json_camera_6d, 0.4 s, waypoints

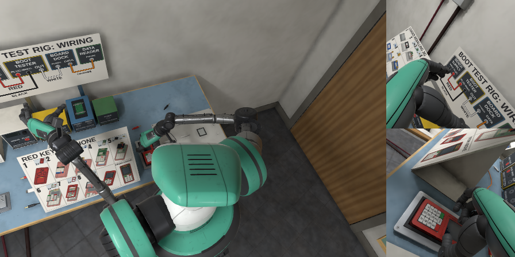R -215 104 1410, -12 50 86, -92 28 -28, 28, tips 16 18 107, 16 76 108, 6 44 74, -10 40 66, -22 39 60. L -502 -73 983, -15 -70 70, 98 -2 19, 96, tips 15 12 123, 21 -106 124, 4 -106 125, -13 -107 122, -28 -104 102. Base. Camera 1326, 11 -50 -86
{"right": {"position": [-0.215, 0.104, 1.410], "rotation": [0.378, 0.822, -0.426, -0.918, 0.275, -0.284], "gripper": 0.028, "thumb": [0.016, 0.018, 0.107], "index": [0.016, 0.076, 0.108], "middle": [0.006, 0.044, 0.074], "ring": [-0.010, 0.040, 0.066], "little": [-0.022, 0.039, 0.060]}, "left": {"position": [-0.502, -0.073, 0.983], "rotation": [0.116, -0.711, -0.693, 0.982, -0.021, 0.186], "gripper": 0.096, "thumb": [0.015, 0.012, 0.123], "index": [0.021, -0.106, 0.124], "middle": [0.004, -0.106, 0.125], "ring": [-0.013, -0.107, 0.122], "little": [-0.028, -0.104, 0.102]}, "base": [0.000, 0.000, 0.000]}

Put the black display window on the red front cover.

{"right": {"position": [-0.092, 0.051, 1.441], "rotation": [0.289, 0.955, -0.072, -0.906, 0.249, -0.342], "gripper": 0.029, "thumb": [0.015, 0.016, 0.107], "index": [0.016, 0.077, 0.108], "middle": [0.006, 0.044, 0.074], "ring": [-0.010, 0.040, 0.066], "little": [-0.021, 0.039, 0.060]}, "left": {"position": [-0.502, -0.073, 0.983], "rotation": [0.116, -0.711, -0.693, 0.982, -0.021, 0.186], "gripper": 0.096, "thumb": [0.015, 0.012, 0.123], "index": [0.021, -0.106, 0.124], "middle": [0.004, -0.106, 0.125], "ring": [-0.013, -0.107, 0.122], "little": [-0.028, -0.104, 0.102]}, "base": [0.000, 0.000, 0.000]}
